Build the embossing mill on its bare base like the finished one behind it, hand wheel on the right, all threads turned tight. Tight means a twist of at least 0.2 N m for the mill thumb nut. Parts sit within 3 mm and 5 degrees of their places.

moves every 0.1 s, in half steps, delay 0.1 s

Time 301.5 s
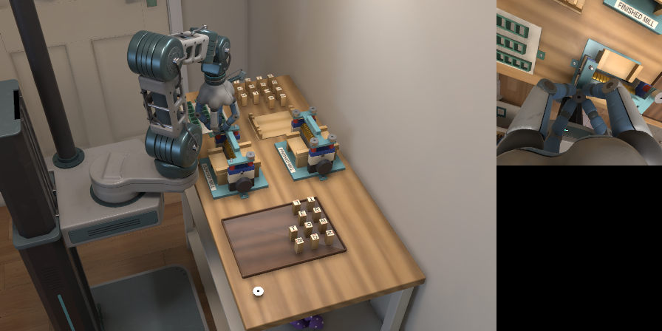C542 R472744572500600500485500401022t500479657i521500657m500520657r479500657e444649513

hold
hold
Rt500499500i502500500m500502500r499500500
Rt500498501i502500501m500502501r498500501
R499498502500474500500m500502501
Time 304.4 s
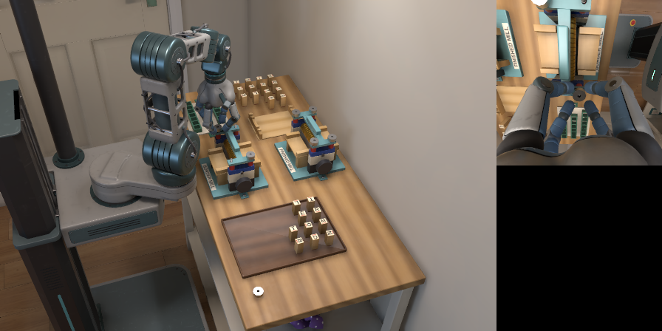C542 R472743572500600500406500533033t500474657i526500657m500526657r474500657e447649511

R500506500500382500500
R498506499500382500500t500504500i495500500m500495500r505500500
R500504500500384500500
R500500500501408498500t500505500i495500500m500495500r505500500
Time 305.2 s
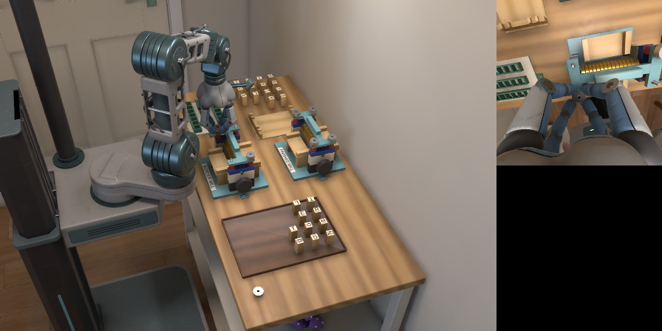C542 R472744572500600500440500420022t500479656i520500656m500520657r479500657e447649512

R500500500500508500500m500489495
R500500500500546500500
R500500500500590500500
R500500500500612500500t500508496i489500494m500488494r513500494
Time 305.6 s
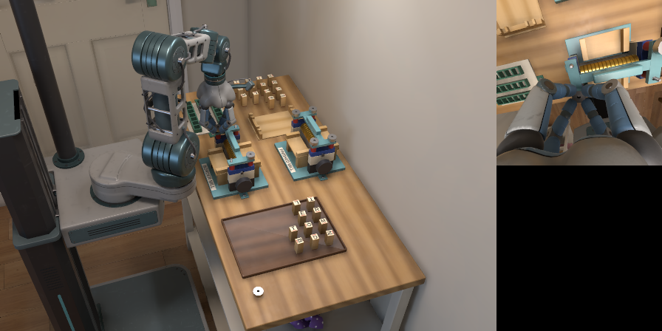C542 R472744572500600500430500428019t500480656i519500656m500519656r480500657e447649512

R500500500500616500500t500509496i487500493m500486493r515500493
R501500498500618500500t500510495i485500492m500484491r517500491
R501500498500618500500i484500492m500483491r518500491
R501500498500618500500t500510495
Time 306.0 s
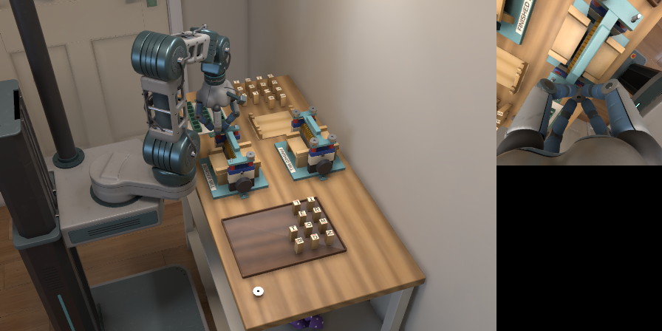C542 R472744572500600500400500502018t500481656i518500656m500518656r481500657e447649512

R501500498500618500500
R501500498500618500500e505498498
R501500498500616500500
R501500498500616500500
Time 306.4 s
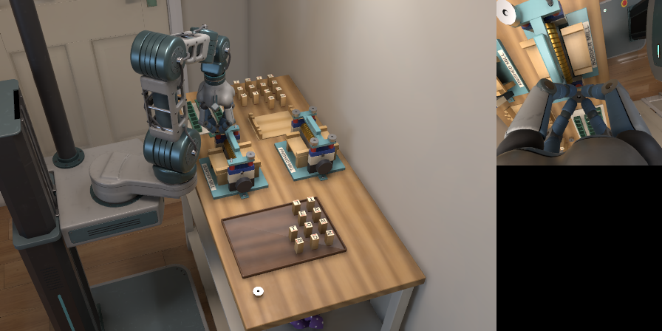C542 R472744573500600500434500576018t500481656i518500656m500518656r481500657e447649512

R501500498499618502500
R501500498500618500500
R501500498500618500500
R501500498500618500500
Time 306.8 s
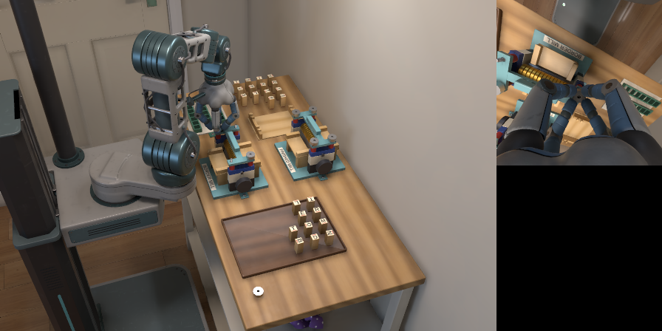C542 R472744573500600500512500599018t500481656i518500656m500518656r481500657e447649512

R501500498500616500500
R501500498500616500500
R499500497500618500500
R499500497500618500500
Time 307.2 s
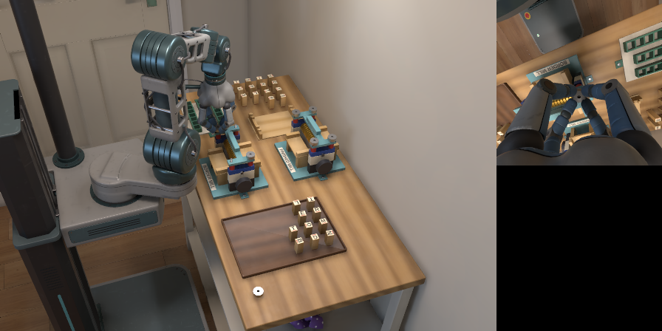C542 R472744573500600500581500558018t500481656i518500656m500518656r481500657e447649512

R499500497500618500500
R499500497500616500500
R499500497500616500500
R499500497500616500500
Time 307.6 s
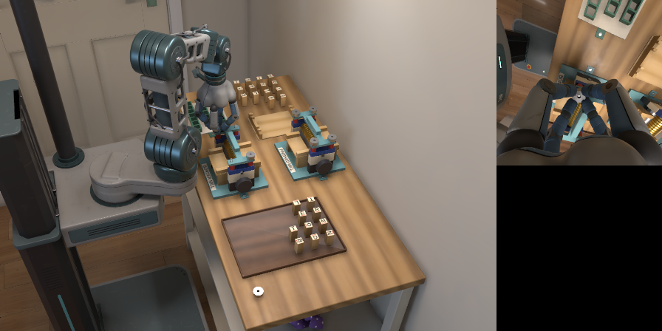C542 R472744573500600500599500488018t500481656i518500656m500518656r481500656e446649512

R499500497500618500500
R499500497500618500500e503500499
R498500499500618500500t500507497i487500494m500487494r513500494
R498500499500616500500t500502499i496500498m500496498r504500498
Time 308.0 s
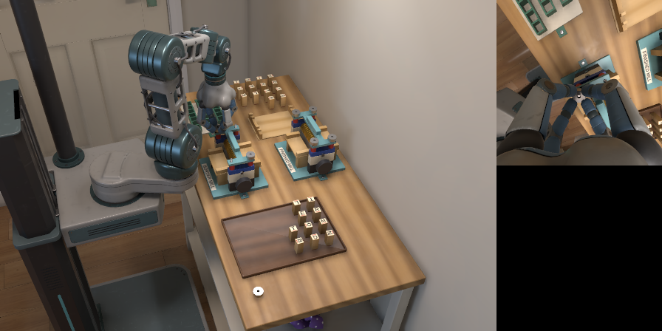C542 R472744572500600500549500413018t500481656i518500656m500518656r481500656e445649512

R500500500500608500500t500499500i501500500m500501500r499500500
R500500500500570500500t500497500i503500500m500503500r497500500
R500500500500528500500t500497500i503500500m500503500r497500500
R500500500500506500500
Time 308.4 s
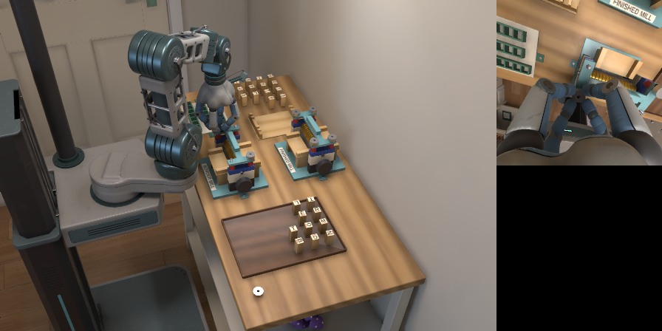C542 R472744572500600500481500402022t500479656i520500656m500520656r479500657e445649513

Ri503500500m500503500r497500500
Rt500498500i503500500m500504500r497500500
R500498500500474500500t500498501i503500501m500503501
R500494500500430500500t500498501m500503501
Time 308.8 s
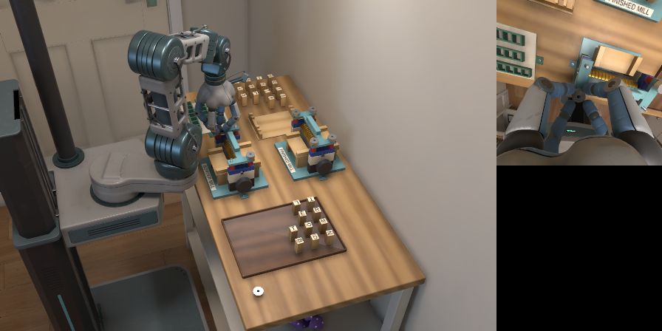C542 R472744572500600500478500403028t500476656i524500656m500524656r476500657e445649513

R500494500500396500500i502500501
R500494500500384500500t500499500r499500500
R500496500500382500500
R500498500500382500500
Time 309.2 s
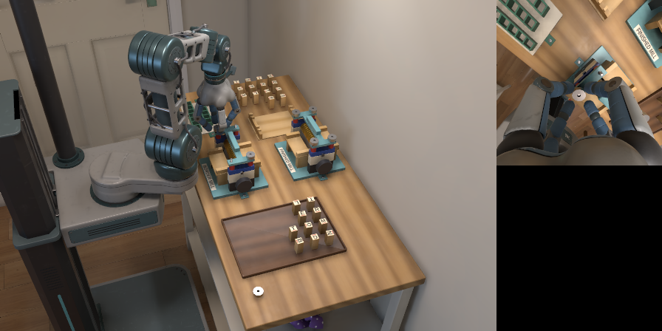C542 R472743572500600500539500408033t500474657i526500657m500526657r474500657e445649512

R500500500500382500500
R500500500500384500500
R500500500500384500500
R500500500500382500500
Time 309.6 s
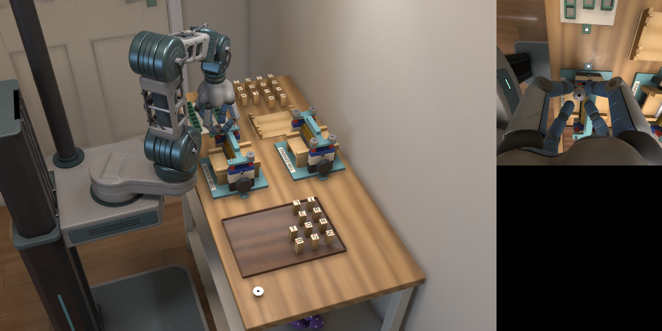C542 R472743572500600500595500468033t500474657i526500657m500526657r474500657e446649512

R500500500500382500500
R500500500500384500500
R500500500498384499500
R500500500498382499500
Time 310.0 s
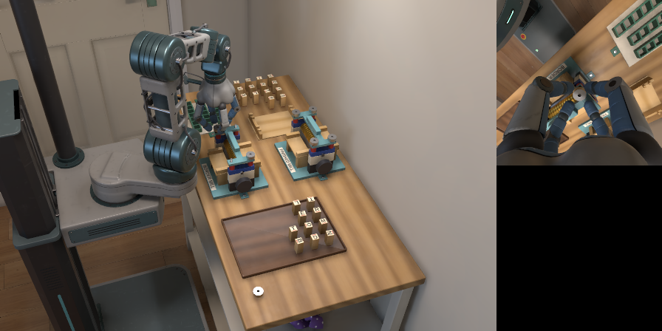C542 R472743572500600500587500549033t500474657i526500657m500526657r474500657e446649511

R500500500500382500500
R500500500500382500500
R500500500500384500500
R500500500500384500500
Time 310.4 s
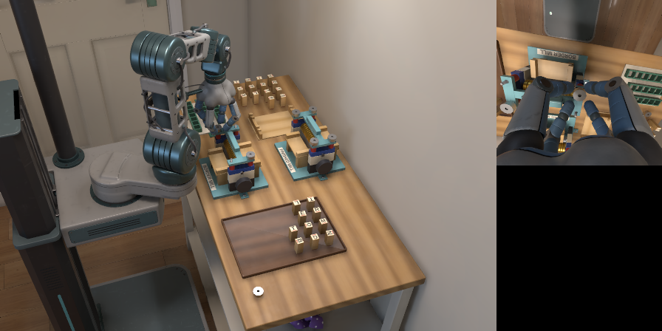C542 R472743572500600500522500598033t500474657i526500657m500526657r474500657e446649511

R500500500500382500500
R500500500500382500500
R500500500500384500500
R500500500500384500500
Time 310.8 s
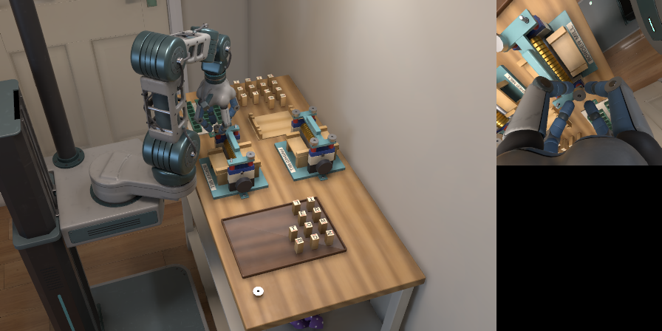C542 R472743572500600500451500587033t500474657i526500657m500526657r474500657e447649512

R500500500500382500500
R500502500500382500500
R500506500501382498500
R500506500501384498500
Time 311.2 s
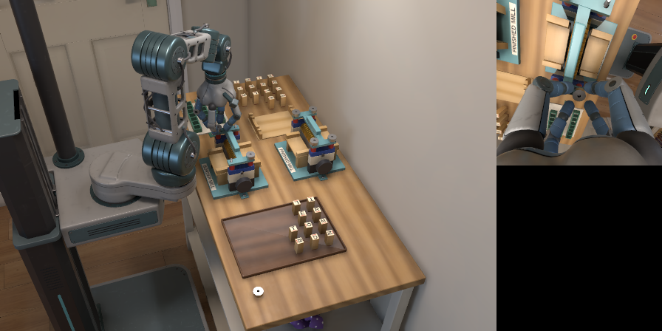C542 R472743572499600500402499522033t500474657i526500657m500526657r474500657e447649512

R500504500500384500500t500504500i495500500m500495500r504500500
R500502500500382500500
R500502500500408500500t500504500i495500500m500495500r504500500
R500500500500452500500t500504500i497500500m500497500r504500500
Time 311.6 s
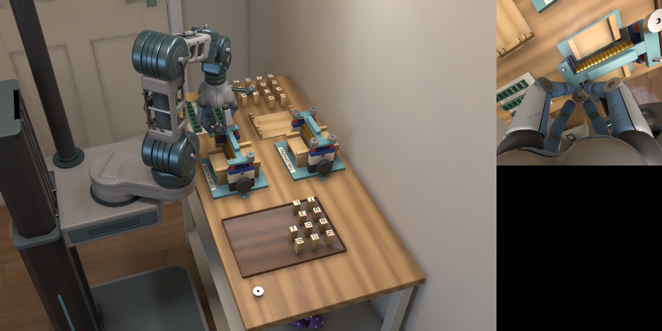C542 R472744572500600500425500434027t500477657i523500658m500523657r476500657e447649512

R500500500t500503499i495500498m500495498r504500498
Rt500507496i488500494m500488494r511500495
Rt500511494i481500490m500482490r517500491
R500500500500508500500r517500491
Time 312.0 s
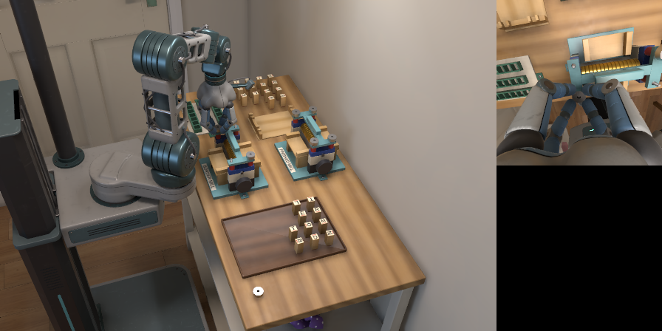C542 R472744572500600500441500419023t500479657i520500657m500521657r479500657e447649512

R500498500500546500500m500483491
R500498500500590500500
R500498500500612500500
R500498500501616498500
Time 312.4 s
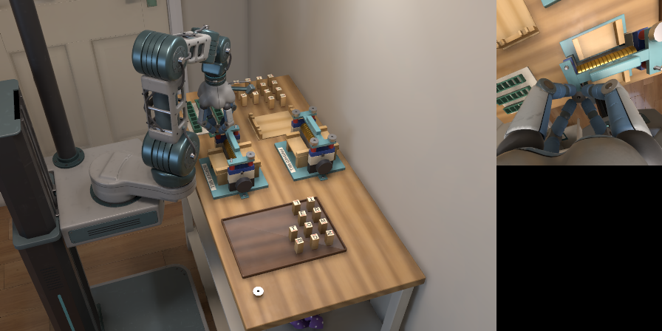C542 R472745572500600500419500442020t500480656i519500656m500519656r480500656e447649512

R500498500501618498500
R500498500500618500500
R502498501499618502500
R502498501500618500500
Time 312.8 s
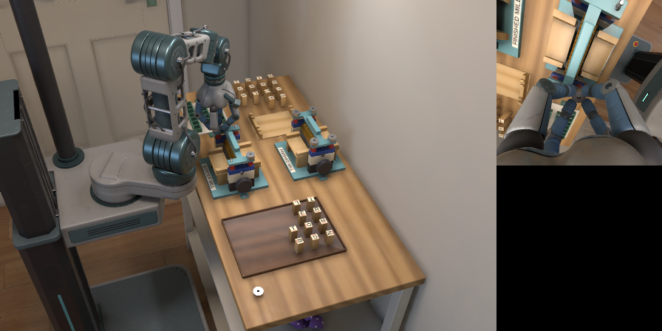C542 R472745572500600500402500521020t500480656i519500656m500519656r480500656e447649512

R501498498500618500500
R501498498500618500500e505500498
R503498499500618500500
R501498498500618500500
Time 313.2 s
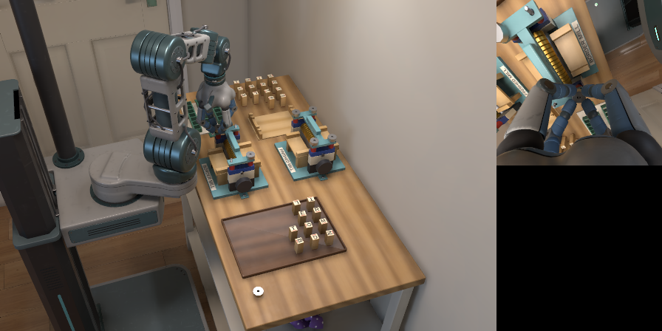C542 R472745573500600500451500587020t500480656i519500656m500519656r480500656e447649512

R501500498500618500500
R501500498500616500500
R501500498500618500500
R501500498499618502500
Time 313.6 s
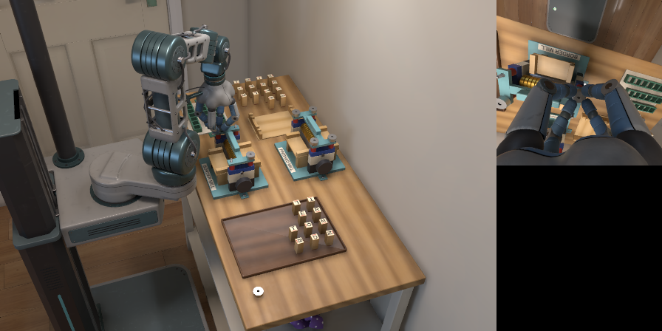C542 R472744573501600500531500595019t500481655i518500656m500519656r481500656e447649512

R501500498499618502500
R501500498500616500500
R501500496500618500500
R501500496500618500500
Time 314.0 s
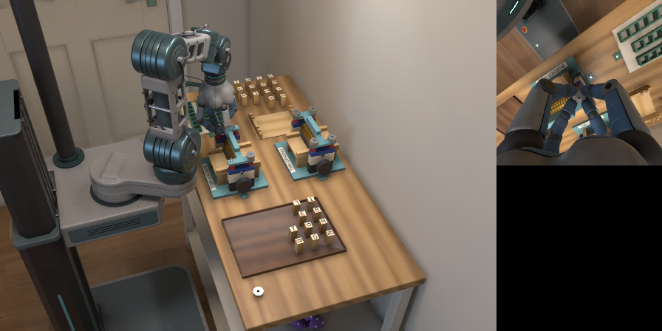C542 R472744573500600500592500540019t500481655i518500656m500519656r481500656e446649513

R501500498500618500500
R499500497500618500500
R499500497500618500500e501500496
R499500497500616500500
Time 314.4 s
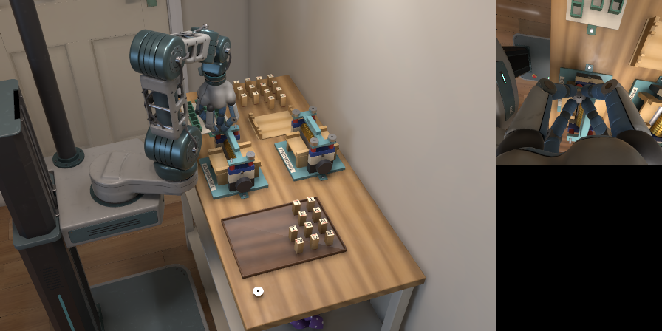C542 R472744573500600500591500458018t500481655i518500656m500519656r481500655e446649513

R499500497500616500500
R499500497500618500500t500506498i487501494m500487494r511501495
R499500497500618500500t500502499i496500498m500496498r504500498
R499500497500610500500t500499500i501500500m500501500r499500500
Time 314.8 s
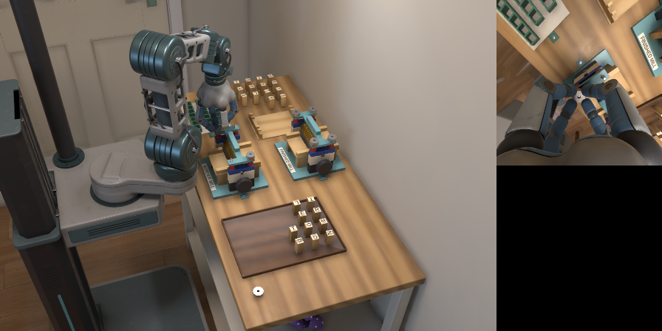C542 R472744573500600500530500405018t500481656i519500656m500519656r481500656e446649512

R500500500500570500500t500497500i503500500m500504500r497500500
R500502500500528500500i503500500r497500500
hold
R500500500t500499500i503500500m500503500
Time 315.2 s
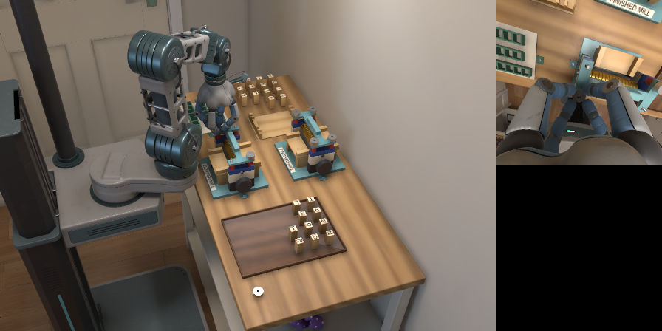C542 R472744572500600500478500402024t500478656i521500657m500522656r478500656e445649513

Rt500498501i503500501m500503501r498500501
R500496500500474500500t500497501i503500500m500503501r498500501
R500494500500428500500r497500501
R500494500500392500500i502500500
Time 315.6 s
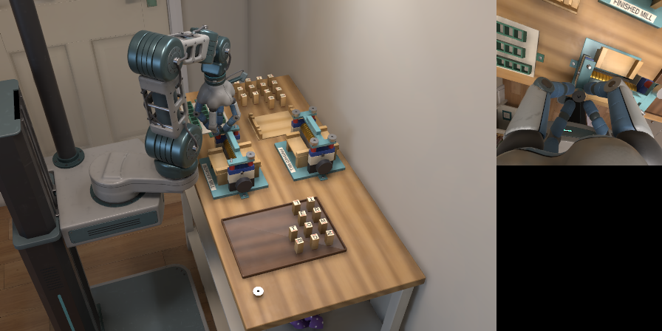C542 R472744572500600500491500400030t500475657i525500657m500525657r476500657e445649512

R500496500500380500500r498500501
R500496500500378500500t500499501m500501501
R500498500500378500500
R500500500500378500500t500499500
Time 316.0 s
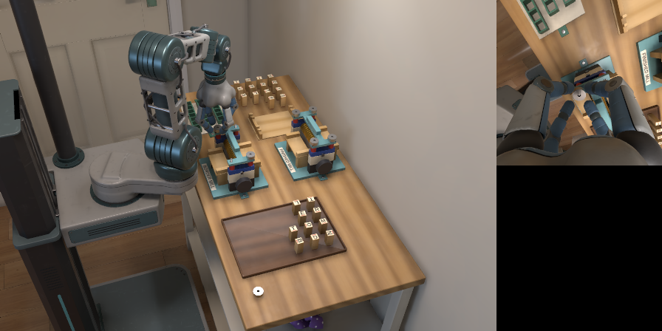C542 R472743572500600500569500427033t500474658i526500657m500526657r474500657e445649512

R500500500500378500500
R500500500500378500500
R500500500500378500500
R500500500500378500500
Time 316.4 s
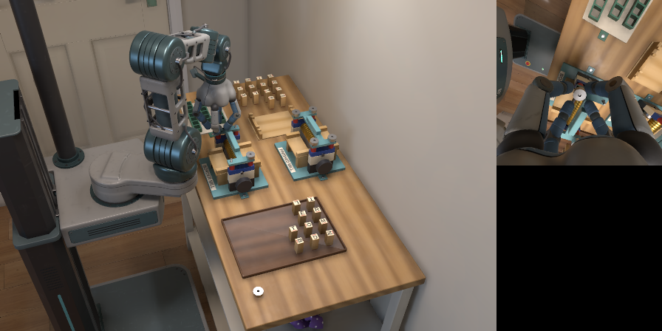C542 R472743572500600500600500506034t500473657i526500657m500526658r473500658e446649512

R500500500500378500500
R500500500500378500500
R500500500500378500500
R500500500500380500500
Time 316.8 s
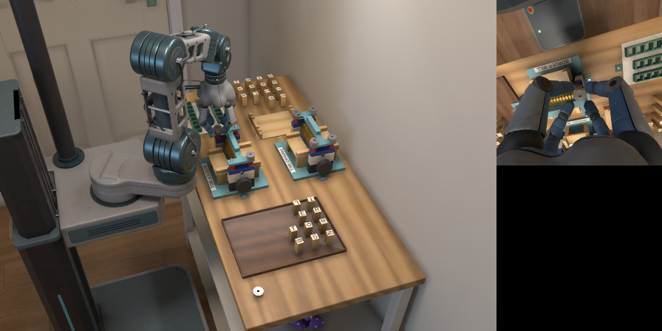C542 R472743572500600500560500580034t500473657i526500657m500526658r473500658e446649512

R500500500500380500500
R500500500500378500500
R500500500500378500500
R500500500501378498500
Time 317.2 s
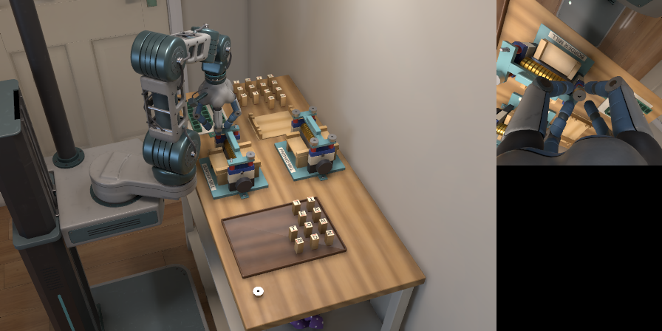C542 R472743572500600500478500597034t500473657i526500657m500526658r473500658e447649512

R500500500501378498500
R500502500500378500500
R500504500498378499500
R500506500500378500500
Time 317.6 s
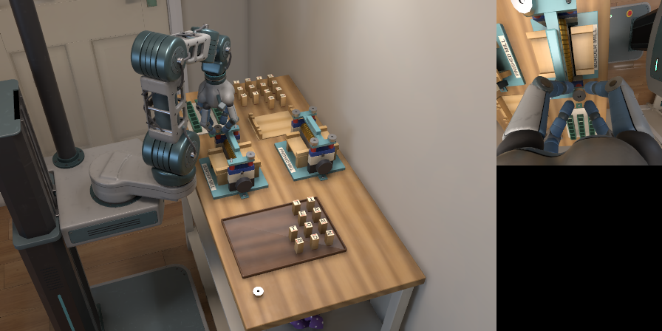C542 R472744572500600500411500546034t500473657i526500657m500526658r473500658e447649512

R500506500500378500500
R500504500500378500500t500505500i496500500m500494500r505500500
R500502500500380500500
R500500500500406500500t500505500i496500500m500494499r505500500
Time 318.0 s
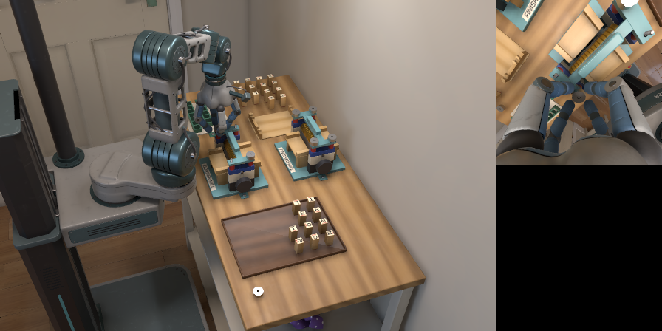C542 R472745572500600500408500461029t500476657i525500657m500524658r476500658e447649512

R500500500500450500500t500505500i496500500m500495499r505500500
R500500500i496500500m500497500r504500500
Rt500503499i497500499m500495498r505500498
Rt500509495i488500493m500485492r515500492
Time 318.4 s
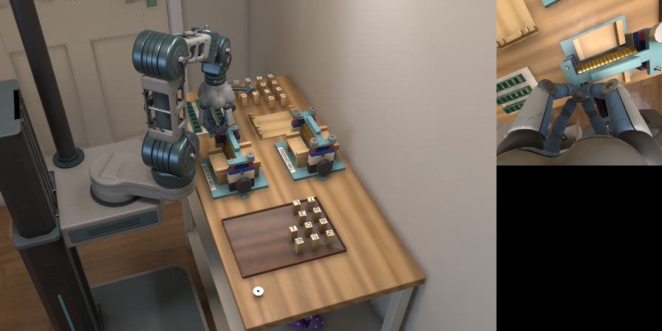C542 R472745572500600499425499434021t500480658i521500657m500520658r479500658e447649513

Rt500512493i484500491m500481489r519500489
Rt500510494i487500493m500484491r516500491
R501498498501524498500t500510495i486500493m500483491r517500491
R501498498501564498500t500512494i483500491m500480489r520500489
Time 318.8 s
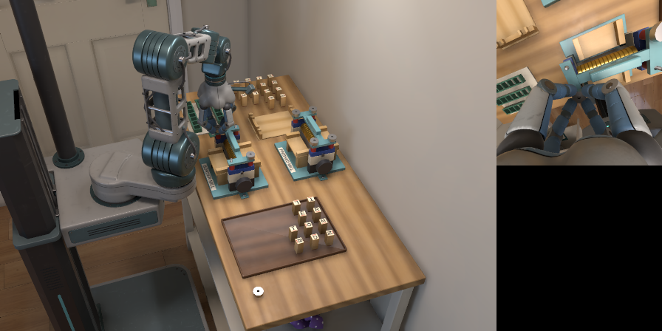C542 R472745572500600499424500435019t500481656i519500656m500519657r481500657e447649513

R500498500500594500500t500514493i481500489m500477487r523500487
R501498498500606500500t500517492i477500487m500474485r526500485
R501498498500608500500t500518490i475500485m500471482r529500482
R501498498500610500500t500519489i474500483m500470480r530500480
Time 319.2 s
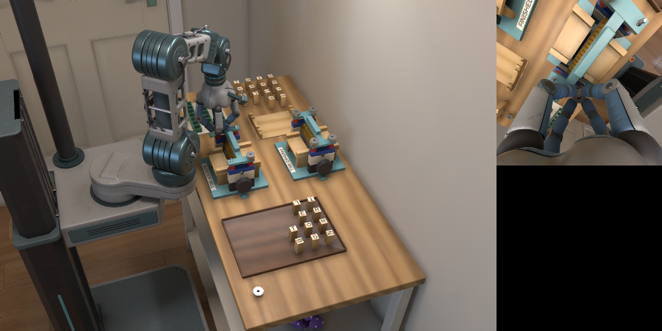C542 R472745572500600500400500495018t500481656i518500656m500518657r481500657e447649512

R501498498500610500500i474500484m500470481r530500481
R501498498500608500500
R501498498500608500500
R501498498500608500500e505500498
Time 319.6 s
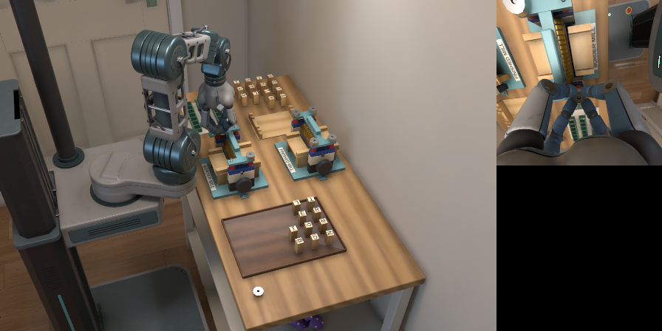C542 R472745573500600500419500559018t500482656i518500656m500518657r481500657e447649512

R501498498500608500500
R501498498500608500500
R501498498500610500500
R501498498500610500500
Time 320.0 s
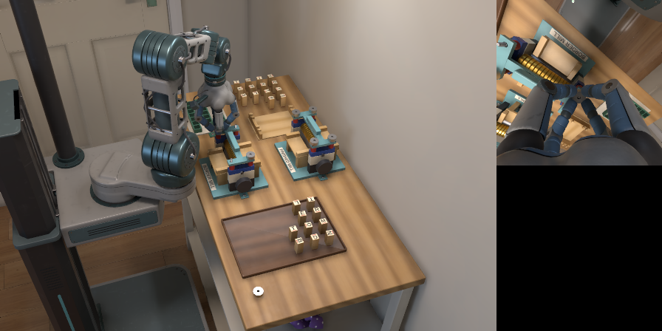C542 R472745573500600500492500600017t500482656i518500656m500518657r481500657e447649512

R501498498500608500500
R501498498499608502500
R501498498500608500500
R501498498500610500500
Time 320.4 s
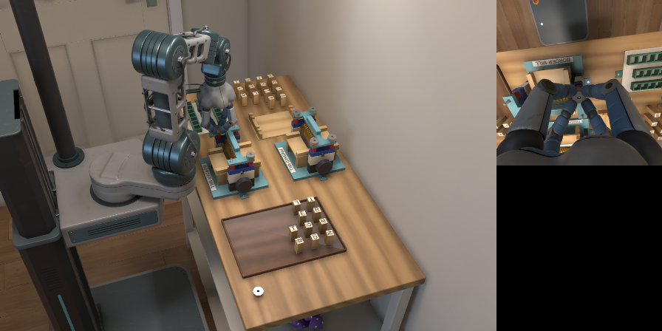C542 R472745573500600500564500577017t500482656i518500656m500518657r481500657e447649512

R501498498500610500500
R501498498499608502500
R501498498500608500500
R499498497500610500500
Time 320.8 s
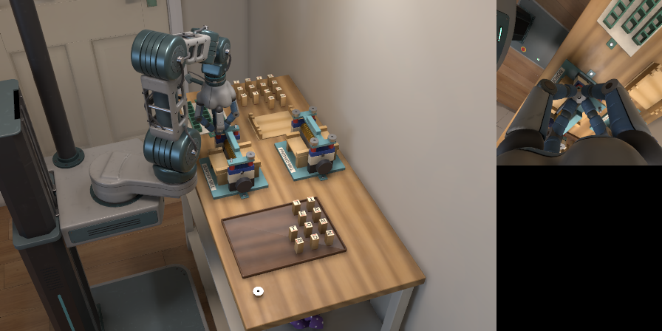C542 R472745573500600500598500520017t500482656i518500656m500518657r482500657e447649513

R501498498500610500500
R501498498500610500500
R501498498500588500500
R501498498500548500500
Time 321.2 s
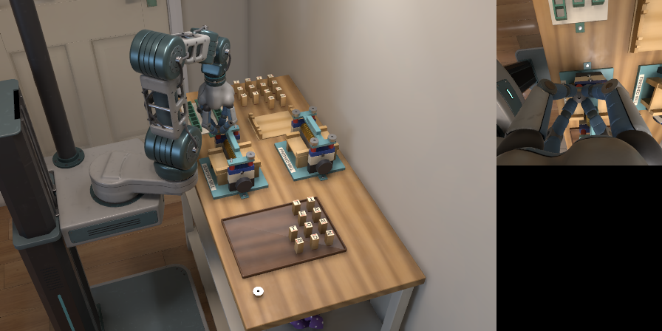C542 R472745573500600500580500440017t500482656i518500656m500518657r482500657e446649513

Rm499469480
hold
hold
R501498498500540500500
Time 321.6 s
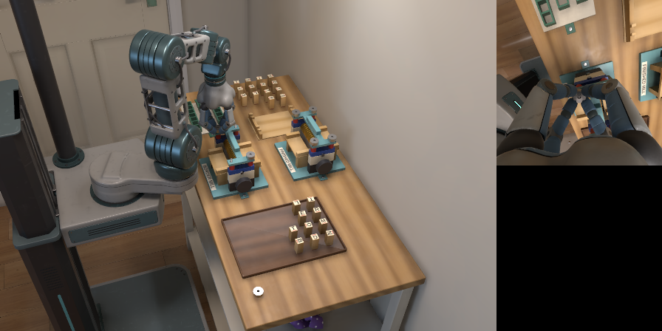C542 R472745572500600500572500431018t500481656i519500656m500518657r482500657e446649513

R501498498500570500500e505500498
R501498498500558500500
R501498498500526500500
hold
